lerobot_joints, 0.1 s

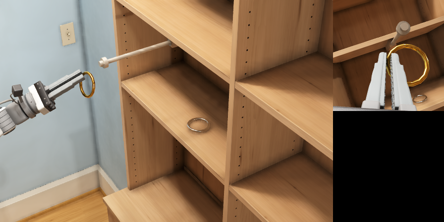R joints -27 -37 4 129 -121 50 -38, 361 40 1709, 90 -21 39, -3 -91 -41, 7. Torso joints 471. Camera -93 -1195 2495, 42 70 -58, 85 -52 -2
{"j1.pos": -27.1, "j2.pos": -37.0, "j3.pos": 4.4, "j4.pos": 129.5, "j5.pos": -121.2, "j6.pos": 49.5, "j7.pos": -38.2, "grip.pos": 8, "t1.pos": 470.9}

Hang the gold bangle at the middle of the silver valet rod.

{"j1.pos": -26.1, "j2.pos": -33.6, "j3.pos": 4.0, "j4.pos": 126.6, "j5.pos": -128.3, "j6.pos": 56.9, "j7.pos": -30.1, "grip.pos": 0, "t1.pos": 470.9}
